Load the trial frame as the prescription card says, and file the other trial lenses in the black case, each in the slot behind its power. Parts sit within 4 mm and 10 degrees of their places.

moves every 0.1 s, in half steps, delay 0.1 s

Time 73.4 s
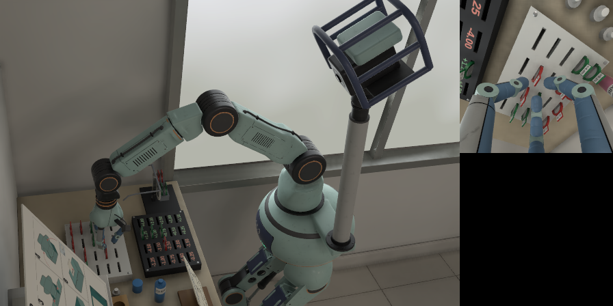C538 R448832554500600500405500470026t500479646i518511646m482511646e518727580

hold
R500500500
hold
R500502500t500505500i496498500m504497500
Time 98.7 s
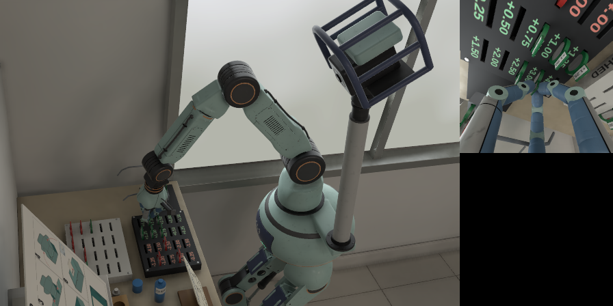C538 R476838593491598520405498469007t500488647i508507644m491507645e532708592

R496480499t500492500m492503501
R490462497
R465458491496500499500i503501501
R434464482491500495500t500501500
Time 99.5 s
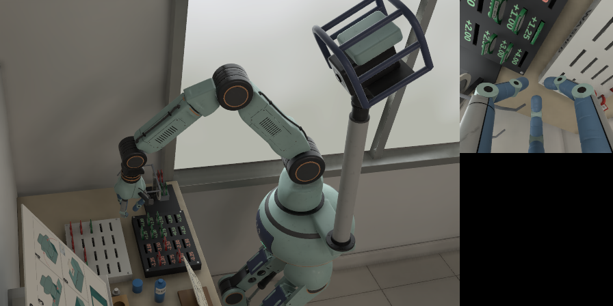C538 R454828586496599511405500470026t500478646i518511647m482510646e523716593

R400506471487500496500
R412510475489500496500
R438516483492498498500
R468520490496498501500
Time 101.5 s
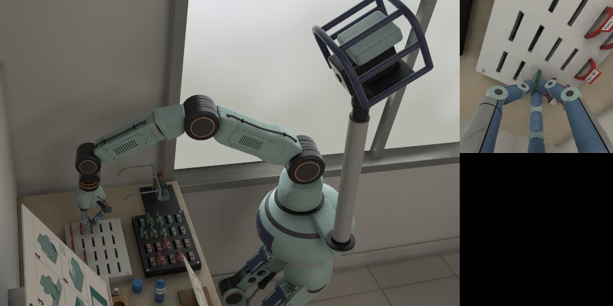C538 R431836579500600500405500470004t500487647i508505647m493504647e509737592

R504440501t500518491i479488486m519489486
R513426504t500527483i469482473m528484473
R542438513t500528481i467481469m531482470
R572460524
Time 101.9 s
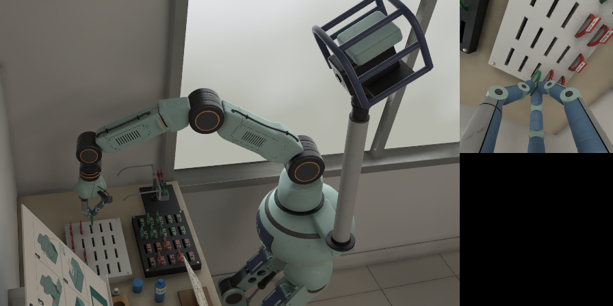C538 R433824579499600500405499470000t500490646i505504646m495503646e515727593

R589480530497500501500t500526482m530482471
R593492531
R597498532499500502500
R597500530
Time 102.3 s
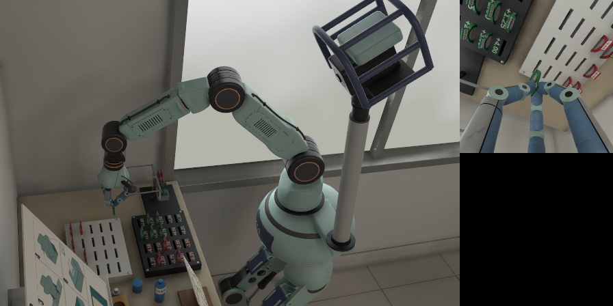C538 R456820587497600499405497470000t500491646i505504646m495504646e529709597

R597498530500500500500
R597498532
R597500532498500499500
R597500532497500501500
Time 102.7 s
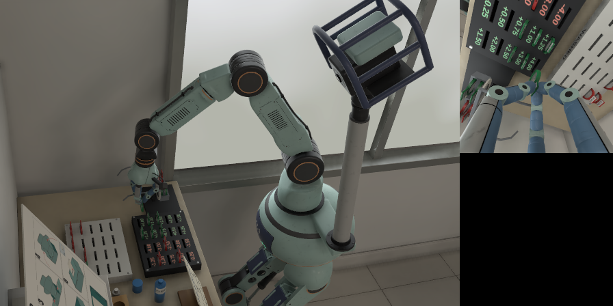C538 R474820593496600498405496470000t500491646i505504646m495504646e543698600

R597504532
R590512528500500500500
R563532519
R534552513
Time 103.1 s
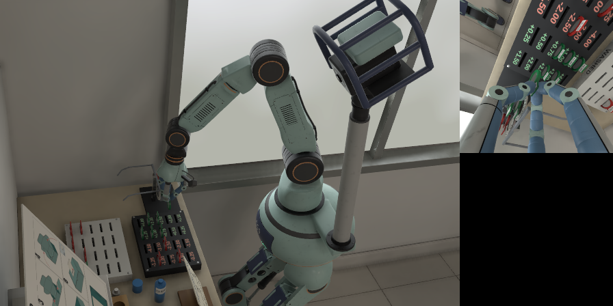C538 R495822599494600497405494470000t500491645i505504646m495504646e552693602

R513550506
R504536501
R500518500
hold
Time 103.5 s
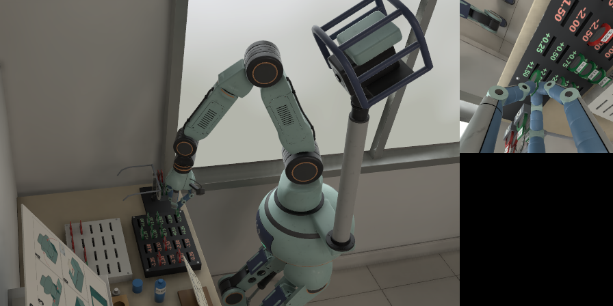C538 R497832600495600497405494470000t500491645i505504646m495504646e546696602

R500500500
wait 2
R498504499499498502500
R496508499499498504500
R498508499
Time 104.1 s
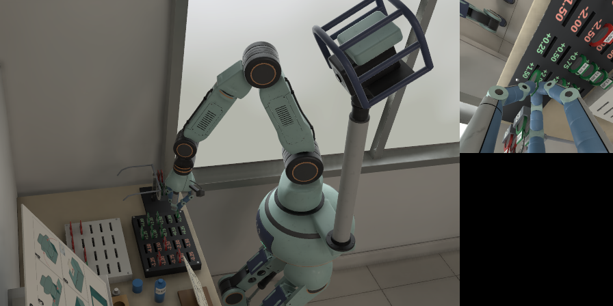C538 R497833600494600496405493469000t500491645i505504646m495504646e546696602

R500508500
R500512500
R500518500
R500520500
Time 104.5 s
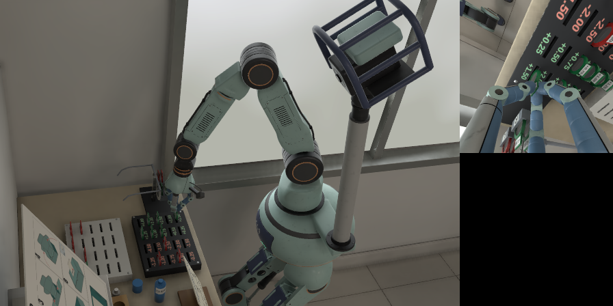C538 R497835600493600496405493469000t500491645i505504646m495504646e543698602

R500520500
R500512500
hold
hold
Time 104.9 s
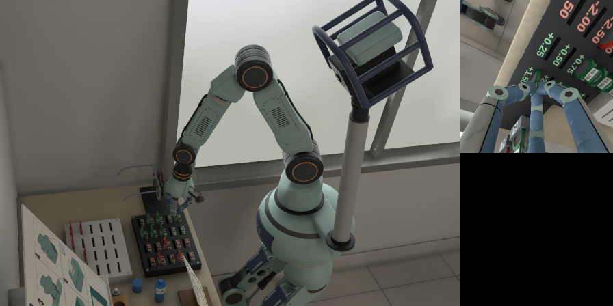C538 R497838600493600496405493469000t500491645i505504646m495504646e541699602

Rt500514492i482489487m517490487
Rt500499500i499500500m501500500
Rt500498500i502501500m498501500
R498500499t500496500i503502500m497502500
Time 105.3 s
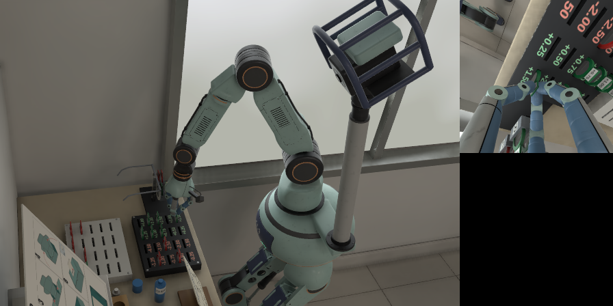C538 R497838600493600496405493469002t500489646i506505647m494505646e541699602

Rt500490500i510505500m490505500
R498496499t500487500i511505500m490505500
R496480499t500492500m491505500
R493464496t500498500
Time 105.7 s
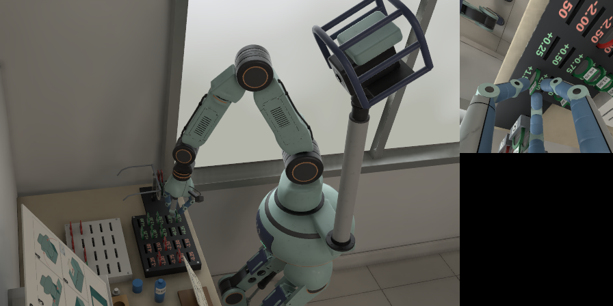C538 R496835600493600496405493469025t500477646i517510646m484510646e543698602

R476458476502500501500
R458462453504500499500t500501501m498500501
R443478434506500500500
R435494426506500500500
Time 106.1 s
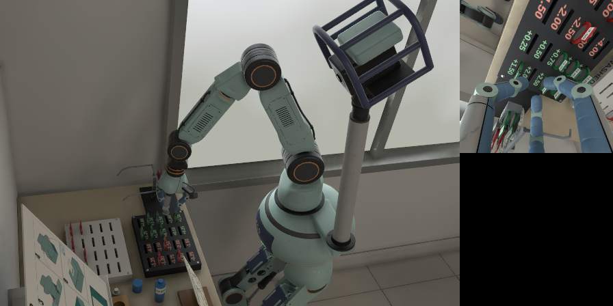C538 R488829591493600500405494469027t500478647i518510647m481511647e544698598

R431500424506500500500
R431502424504500499500
R432502422504500499500
R433500425506500500500
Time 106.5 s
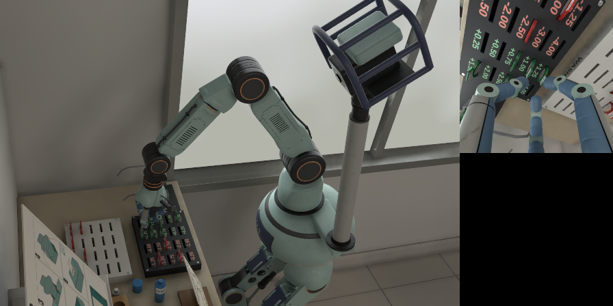C538 R473829574495600505405496468027t500478647i518510647m481510647e535706590

R433500425506500502500
R431502424506500502500
R433502425506500502500
R433502425506500500500
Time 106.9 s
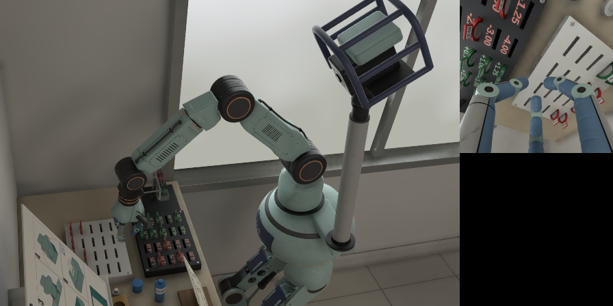C538 R458829558494599510405498469027t500478647i518510647m481510647e526717580

R432502422506500500500
R431502424506500502500
R436504430504500501500
R444510437504500501500
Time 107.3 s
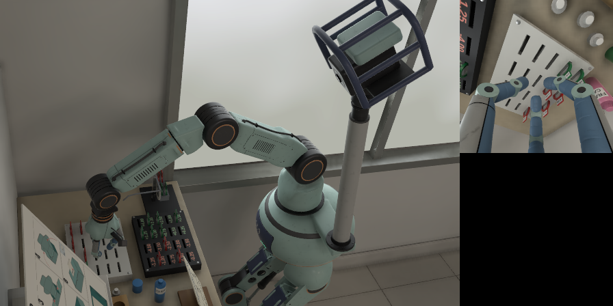C538 R442829540496599515405500469027t500478647i518510647m481510647e517735570

R459516456
R476518476501500503500
R490508491
R497502497
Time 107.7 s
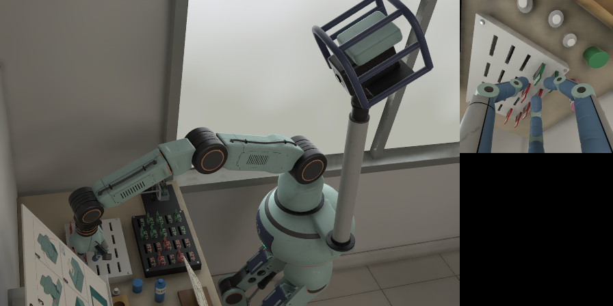C538 R437832535495598517405500469027t500478647i518510647m481510647e514748566

hold
hold
R498512499t500506500i496498500m505497500
R497524501
R497526501t500506500i496497500m505497500
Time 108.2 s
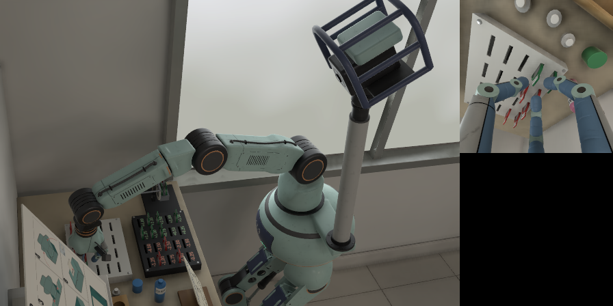C538 R437834535495599516405500469022t500481647i517510647m483509647e513750565

R498520499t500506500i496497500m506497500
R500512500t500506500i496497500m506497500
Rt500506500i495498500m506497500
R500500500t500506500i495498500m506497500
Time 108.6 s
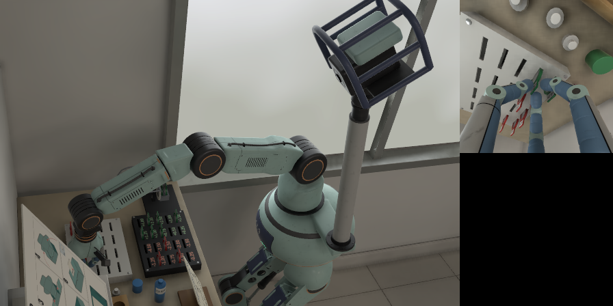C538 R437837535495598516405500469009t500488647i512507647m489506647e513751565

Rt500501499i495497499m502499499
Rt500507496i493495495m509494494
R500498500t500517489i481488486m521487484
R500482500t500527482i473483475m529481473
